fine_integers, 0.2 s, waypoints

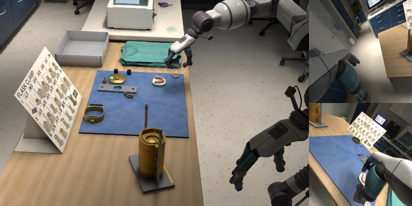R 607 -466 126, 1 1 -100, 95 30 1, 29, tips 24 24 133, 24 92 135, 9 54 92. L 475 491 322, 1 0 -100, -92 -39 -1, 119, tips 22 14 152, 30 -130 154, 6 -130 154. Base. Camera 792 1243 1019, -4 -84 -54, -100 2 4
60676,-46650,12629,18532,25348,135,2879,2407,2391,13299,2449,9216,13474,862,5404,9247,47545,49144,32192,-26148,17376,-150,11900,2153,1367,15190,2990,-12964,15358,580,-13013,15448,0,0,0

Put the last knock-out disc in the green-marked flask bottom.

60473,-52140,10926,18549,25317,118,2894,2425,2407,13299,2444,9231,13458,863,5406,9260,47550,49138,32194,-26144,17368,-123,11900,2154,1367,15190,2990,-12964,15358,580,-13013,15448,14,-13,1
